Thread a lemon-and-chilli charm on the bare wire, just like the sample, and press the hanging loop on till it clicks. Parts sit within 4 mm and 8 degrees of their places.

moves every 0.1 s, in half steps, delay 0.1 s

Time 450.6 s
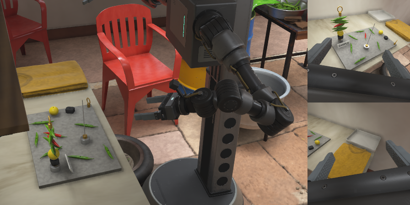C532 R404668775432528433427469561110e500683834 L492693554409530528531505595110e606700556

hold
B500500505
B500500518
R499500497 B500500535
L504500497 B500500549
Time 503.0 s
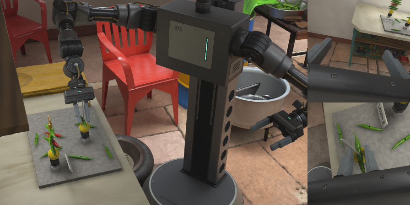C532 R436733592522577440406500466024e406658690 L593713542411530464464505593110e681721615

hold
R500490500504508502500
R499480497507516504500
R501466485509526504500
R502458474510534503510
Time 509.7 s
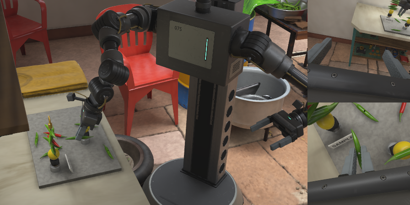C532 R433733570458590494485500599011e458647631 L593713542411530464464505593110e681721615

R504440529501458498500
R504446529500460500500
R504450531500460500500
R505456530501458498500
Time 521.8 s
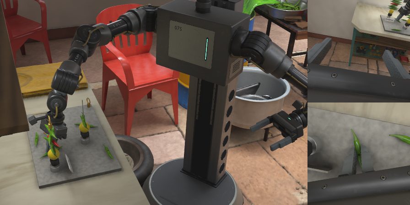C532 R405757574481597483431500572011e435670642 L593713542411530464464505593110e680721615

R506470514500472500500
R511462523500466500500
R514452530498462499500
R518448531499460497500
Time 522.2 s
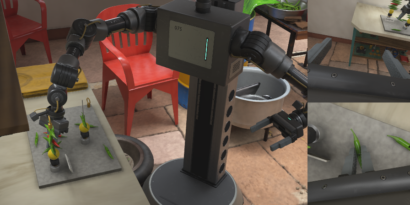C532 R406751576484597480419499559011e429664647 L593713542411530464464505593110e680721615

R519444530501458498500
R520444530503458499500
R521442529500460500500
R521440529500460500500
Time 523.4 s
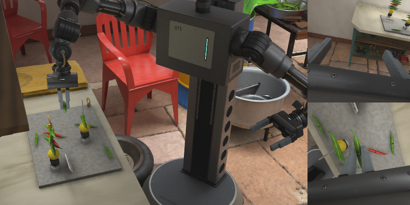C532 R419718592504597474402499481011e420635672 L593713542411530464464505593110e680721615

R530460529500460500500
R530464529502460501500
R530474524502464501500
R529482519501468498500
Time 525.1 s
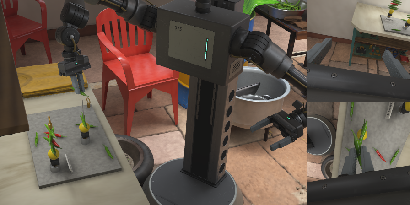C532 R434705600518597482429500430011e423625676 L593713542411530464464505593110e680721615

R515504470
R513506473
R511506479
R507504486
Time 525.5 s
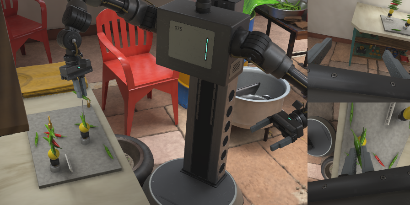C532 R436706594518597482430500429011e426626670 L593713542411530464464505593110e680721615

R504506493
R501508498
R500510500
R499514502
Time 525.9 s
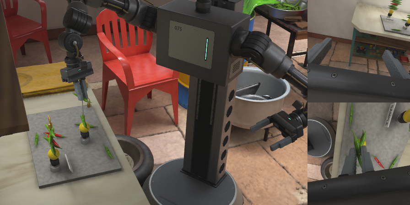C532 R437707592518597482430500429011e427627668 L593713542411530464464505593110e680721615

R499524502
R499540502
R497564501
R496566498
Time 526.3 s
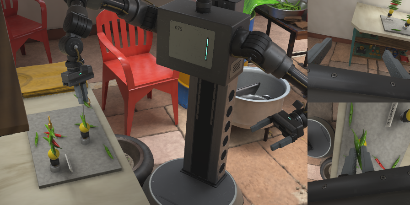C532 R437713593518597482430500429011e425629668 L594713542411530464464505593110e680721615

R500564500
R502556501
R502544501
R500530500500500500512
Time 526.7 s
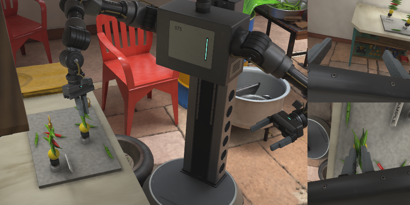C532 R437725592518597482430500429011e423637666 L593713542411530464464505593110e680721615

R497514501
R499504502
hold
hold
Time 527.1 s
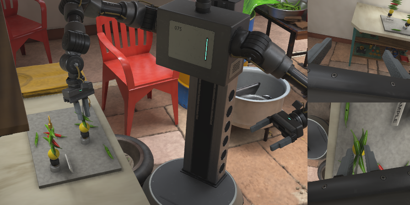C532 R437728592518597482430500429023e422639665 L593713542411530464464505593110e680721615

hold
R489488508500510500500
R480474517500520500500
R472466529500528500500
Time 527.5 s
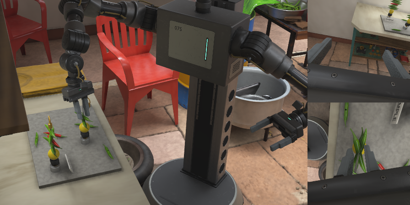C532 R436727593517597481427500432023e422639666 L593713542411530464464505593110e680721615

R471466535500534500510
R470474537500540500500e483482547
R470482532500542500500
R476492530500540500500
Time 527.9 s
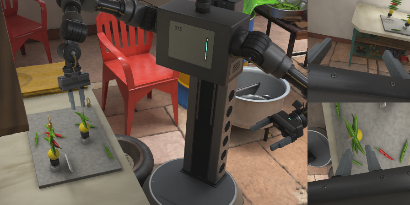C532 R430721600512597477412500452034e418636675 L593713542411530464464505593110e680721615

R478498527500540500500
R481506524500540500500
R482512522500542500500
R484516519500540500500
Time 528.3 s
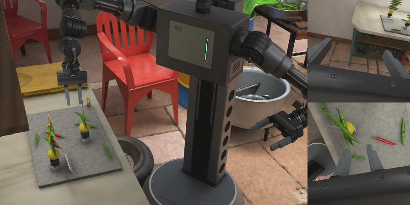C532 R426721605506597475403500476033e415636682 L593713542411530464464505593110e680721615

R485518517500540500500
R485522512500540500500
R486524511500542500500
R485526508500540500500
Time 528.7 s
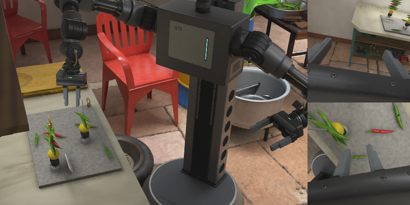C532 R422725609498597474400500508033e413638684 L593713542411530464464505593110e680721615

R485524504500540500500e502508487
R484524501500540500500
R485524499502542501500
R484524496500540500500
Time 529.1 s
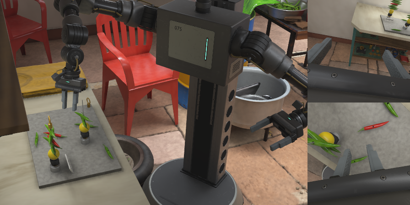C532 R419730609490597476407500537033e413641682 L593713542411530464464505593110e680721615

R483522494500540500500
R481522493500540500500
R480520490500540500500
R480518490500540500500
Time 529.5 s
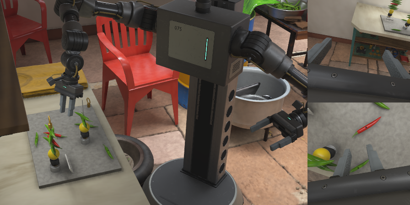C532 R415735608484597480421500562033e414644678 L593713542411530464464505593110e680721615

R479516489500542500500
R479516487500542500500
R479516487500540500500
R479514487501540503500e517506466
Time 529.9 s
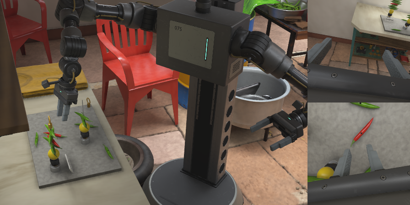C532 R411738606480597485442500582033e415648672 L593713542411530464464505593110e680721615

R481514488499540502500
R483514489500540500500
R481516493500542500500
R483516494500542500500
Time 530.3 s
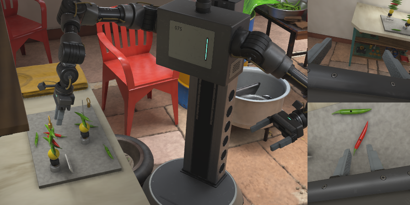C532 R408741604476597491464500593033e418650665 L593713542411530464464505593110e680721615

R484516496500540500500
R487516498500540500500
R491518500500540500500
R493518501500540500500
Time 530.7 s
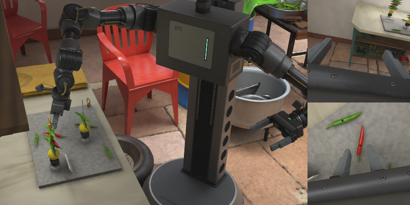C532 R404744603475597499497500600033e421654660 L593713542411530464464505593110e680721615

R494520504502540501500
R496516503502536501500e516512477
R498514504500530500500e517498479
R499508502499524502500
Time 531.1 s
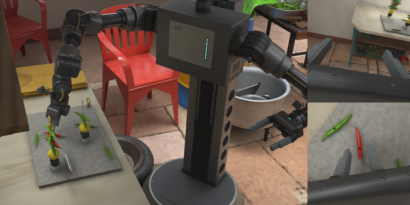C532 R403748603476597507524499597033e424658655 L593713542411530464464505593110e680721615

R501504503499516502500
R500502500500508500500
hold
hold
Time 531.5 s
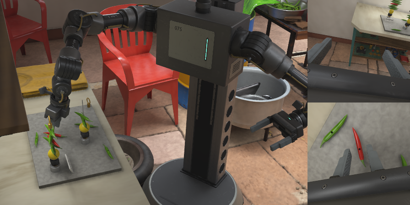C532 R403749603476597509533500594033e425658653 L593713542411530464464505593110e680721615

R502500501500500500500
hold
hold
R497510501
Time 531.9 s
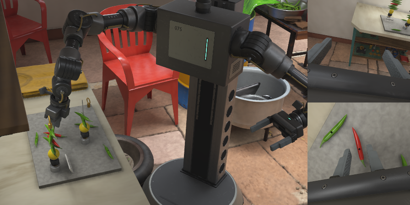C532 R403749603476597509533500594033e426659653 L593713542411530464464505593110e680721615

R496520503
R496526503
R496524503
R497522501
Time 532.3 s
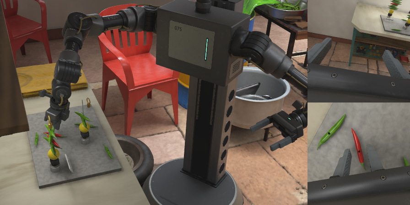C532 R403753604476597509533500594033e425661653 L593713542411530464464505593110e680721615

R497516501500500500487
R500510500
R500506500
hold
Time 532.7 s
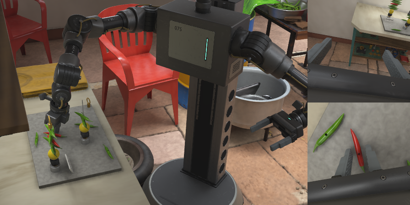C532 R402756604476597509533500594029e425663652 L593713542411530464464505593110e680721615

hold
R500500500500500500488
hold
hold
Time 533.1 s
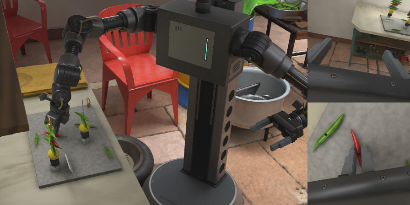C532 R402756604476597509533500594012e425663652 L593713542411530464464505593110e680721615

hold
R499500502500500500497
R499500502500500500497
R500500500500500500497
R500500500500500500497
R500500500500500500497
R500500500500500500497
R500500500500500500497
R502500501500500500497
R502500501500500500497
R500500500500500500497
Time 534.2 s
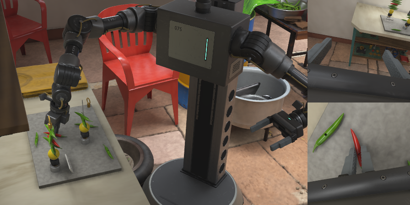C532 R403756604476597509533500594011e425663652 L593713542411530464464505593110e680721615

R500500500500500500497
R500498500500498500497
R500492500500490500497
R500482500500482500505
R503472499500472500500
R504466500500466500500
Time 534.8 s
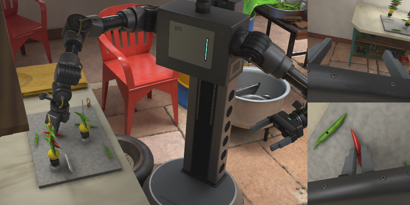C532 R403756604475597508529500596011e425662653 L593713542411530464464505593110e680721615

R509464500500460500500
R512464499498458499500
R515464501498460499500
R517464502500460500500
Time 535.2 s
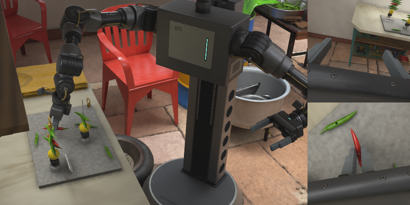C532 R404749604474597501504500600011e422655658 L593713542411530464464505593110e680721615

R518464500500460500500e494464521
R521464499500458500500e496462521
R522462500501458498500
R522462500501458498500
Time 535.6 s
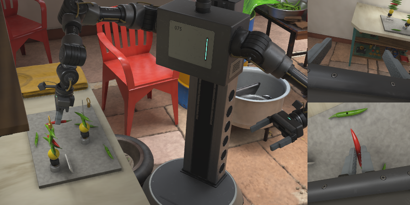C532 R408740604475597493472500596011e420648663 L593713542411530464464505593110e680721615

R521460497500460500500
R523462498500460500500
R523460498500458500500
R523460498500458500500
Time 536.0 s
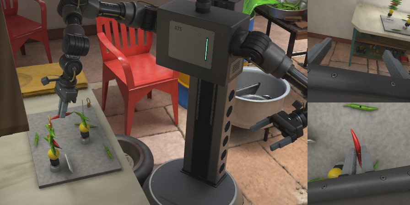C532 R413733603478597486445500584011e419641668 L593713542411530464464505593110e680721615

R523460498500458500500
R523460498500460500500
R523460498500460500500
R523460498501460498500e504470520
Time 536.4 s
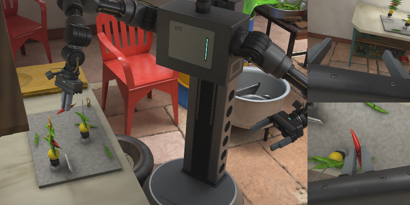C532 R417724603483597480423499564011e419636673 L593713542411530464464505593110e680721615

R521462499501458498500e504472520
R521464499500458500500e504476520
R521464499500458500500e503480517
R519466498500460500500e504480515
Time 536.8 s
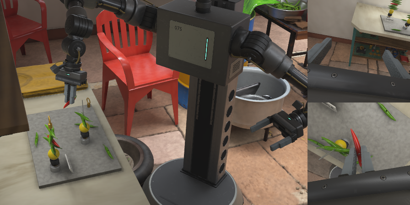C532 R422717603490597476408500539011e420630677 L593713542411530464464505593110e680721615

R519468498500460500500
R520472501500460500500
R520474501501458498500
R518478500501458498500
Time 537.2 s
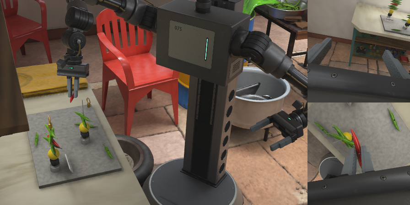C532 R425711602496597475401499515011e420627680 L593713542411530464464505593110e680721615

R516480499498460499500
R516482499498460499500
R517488502500460500500
R515492501500458500500
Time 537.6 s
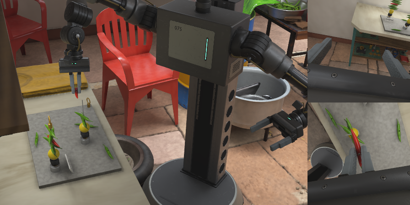C532 R430706602505597474402500482011e421625681 L593713542411530464464505593110e680721615

R514494498500462500500
R514496498500466500500
R513498497500472500500
R508500497500476500500e509492491
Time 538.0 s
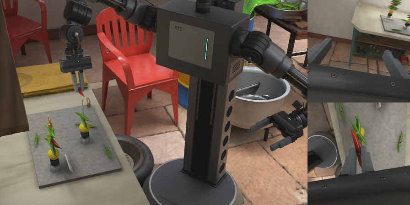C532 R432705602511597476409500458011e422624680 L593713542411530464464505593110e680721615

R505500498500482500500
R505500498500486500500
hold
hold
